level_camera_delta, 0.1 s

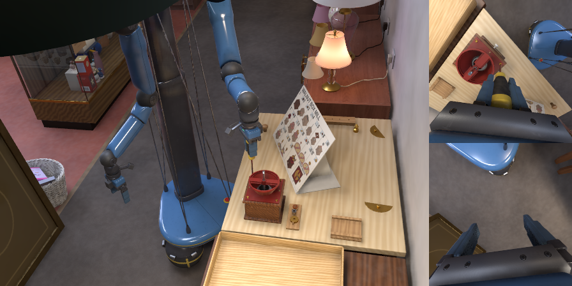R -588 1385 1442, 0 100 0, 71 0 -70, 94. L 32 1057 1292, 0 100 0, -35 0 94, 30. Base. Camera 2111, -6 61 79, 99 10 0

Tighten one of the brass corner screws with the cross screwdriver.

R500500500 L500500500500452499470 B500500500
